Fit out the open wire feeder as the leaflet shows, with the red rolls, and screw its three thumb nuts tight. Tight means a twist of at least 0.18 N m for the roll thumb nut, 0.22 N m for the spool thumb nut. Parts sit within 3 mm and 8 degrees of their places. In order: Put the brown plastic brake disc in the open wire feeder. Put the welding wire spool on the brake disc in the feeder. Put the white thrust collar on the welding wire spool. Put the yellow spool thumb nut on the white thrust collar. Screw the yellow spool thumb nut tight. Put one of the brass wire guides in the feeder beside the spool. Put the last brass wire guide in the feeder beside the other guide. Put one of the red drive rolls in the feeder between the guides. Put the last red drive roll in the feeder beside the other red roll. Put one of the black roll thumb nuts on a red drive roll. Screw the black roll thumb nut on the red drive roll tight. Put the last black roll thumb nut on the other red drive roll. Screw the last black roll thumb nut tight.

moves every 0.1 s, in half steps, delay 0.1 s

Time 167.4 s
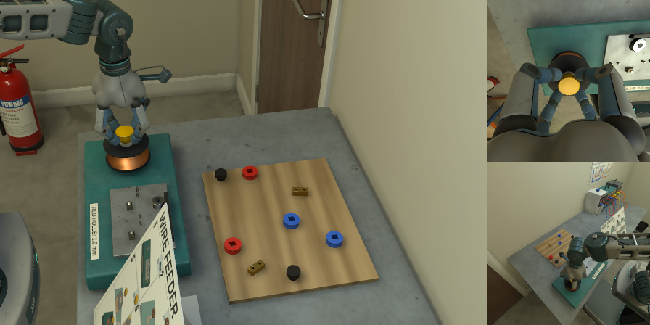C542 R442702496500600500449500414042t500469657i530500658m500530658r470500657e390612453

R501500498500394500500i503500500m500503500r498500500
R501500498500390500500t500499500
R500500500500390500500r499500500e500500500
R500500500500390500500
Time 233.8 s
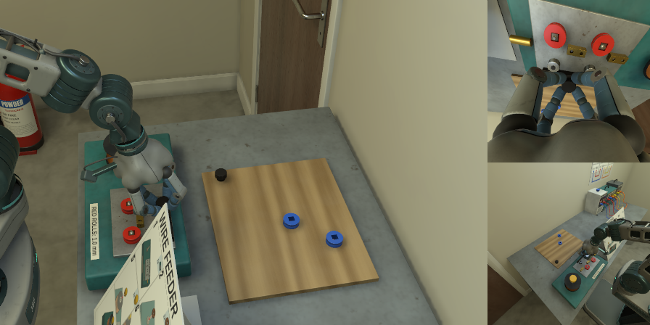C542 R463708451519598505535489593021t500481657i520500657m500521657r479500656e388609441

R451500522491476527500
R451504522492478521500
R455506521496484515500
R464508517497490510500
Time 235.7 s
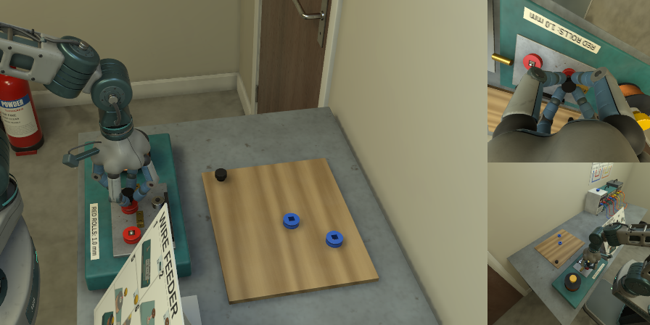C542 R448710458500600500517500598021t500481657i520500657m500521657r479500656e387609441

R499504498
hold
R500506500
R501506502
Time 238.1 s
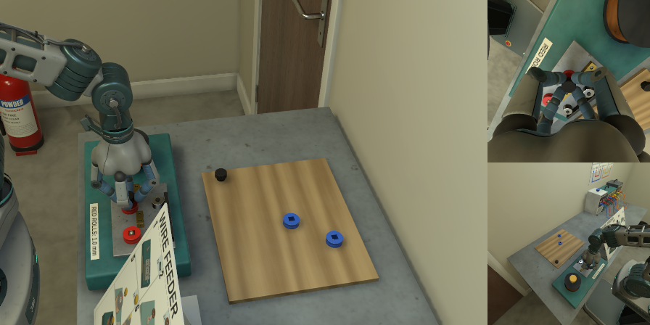C542 R448713458500600500599500487021t500480657i520500657m500521657r479500656e389609442

R502502501500614500500m499485493
R502500501500614500500m499485492
R502500501500614500500m498485493
R502500501501612498500m498485492
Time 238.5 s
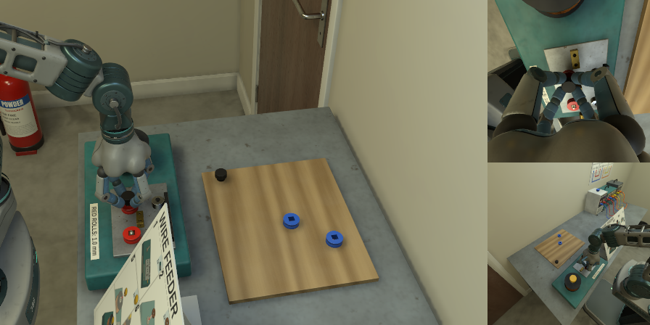C542 R448713458500600500558500418021t500481657i519500657m500521656r479500656e389610443

R502500501501612498500m498485492
R502500499500612500500m498485492
R502500499500612500500m498484492
R502500499500612500500m498485493
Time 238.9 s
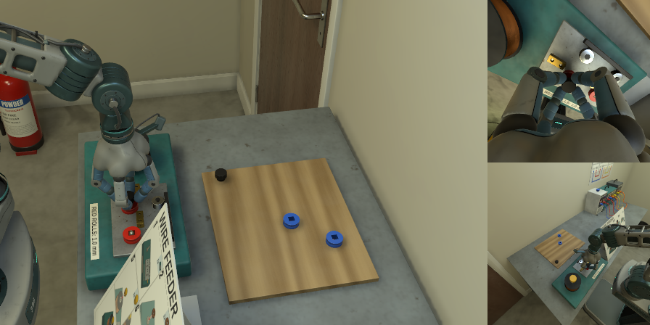C542 R448713458500600500481500402021t500481657i519500657m500521656r479500656e388610443

R502500499501612498500m498485493
R502500499500612500500m498485493
R501500498500588500500m498484492
R502500499500546500500m498484492
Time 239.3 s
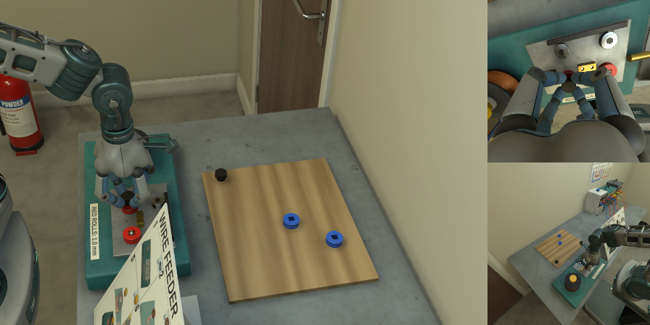C542 R448713458500600500416500445021t500481657i519500657m500521656r479500656e389610443

Rm498484492
Rm498484492
Rm498484492
Rt500507497i488500494m499488495r511500495
R502500501500500500500t500502499i496500498m500496498r504500498
R500500500500502500500t500499500i501500500m500501500r499500500
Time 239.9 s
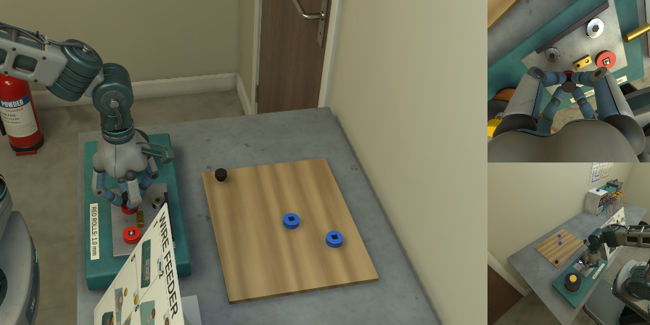C542 R448713458500600500410500456021t500481657i520500657m500521657r479500657e389610443

R500500500500498500500t500497500i503500500m500503500r497500500
R498500499500486500500t500496500i504500500m500503500r496500500
R498500499500450500500m500503500
R500500500500414500500t500497500i503500500m500501500r499500500e493504502
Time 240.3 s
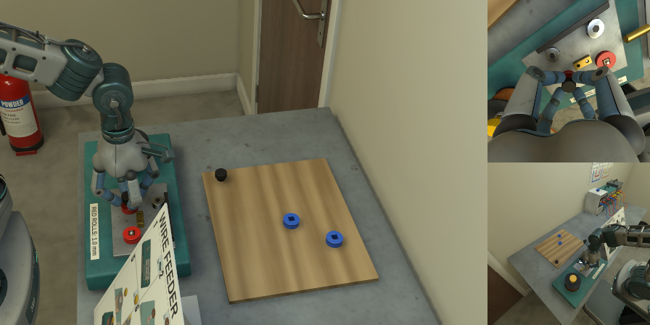C542 R448713458500600500414500450028t500477657i523500657m500524657r476500657e388610443

R500500500500396500500i502500500m500501500r499500500
R498500499500392500500t500498500i502500500
R501500498500392500500m500501501r499500501
R501500498500392500500t500499501
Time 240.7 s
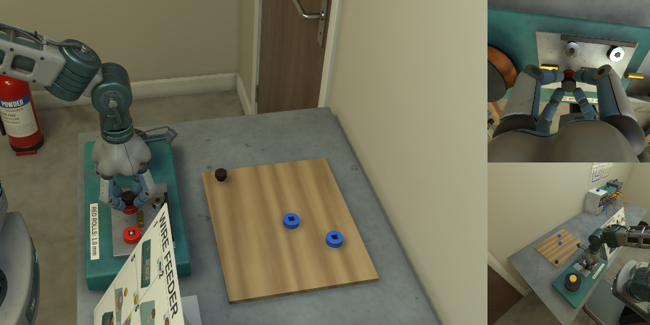C542 R448712458500600500471500404032t500474657i525500657m500525657r475500657e388610443

R500500500500392500500
R500500500500392500500
R500500500500392500500
R500500500500394500500
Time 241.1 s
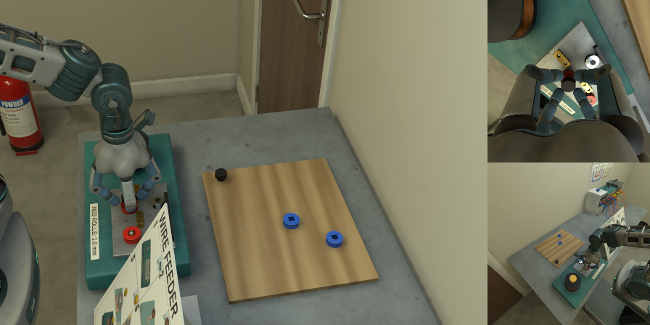C542 R448713458500600500547500412033t500474658i526500657m500526658r474500658e388610443

R500500500500394500500
R502500501500392500500
R500500500500392500500e501500504
R500500500500392500500
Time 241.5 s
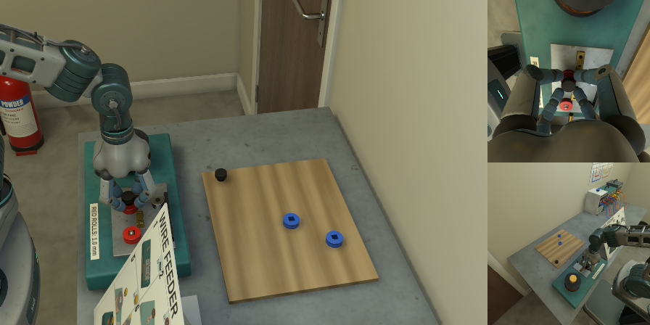C542 R448713458500600501595500470033t500474658i526500657m500526658r474500658e388610442

R498500499498392499500
R501500498498392499500
R501500498499392502500
R500500500500392500500
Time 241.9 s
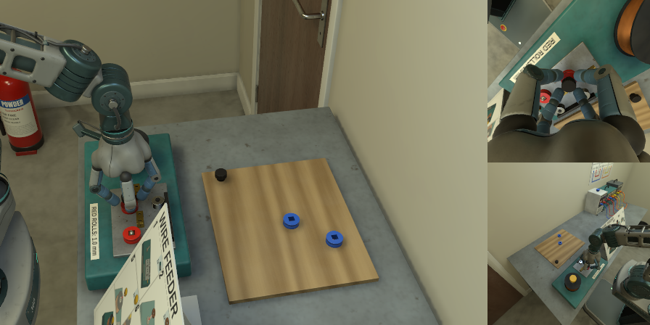C542 R448713458500600500589500546033t500474658i526500657m500526658r474500658e388610442

R502500501500392500500
R500500500500394500500
R500500500498394499500
R500500500498392499500
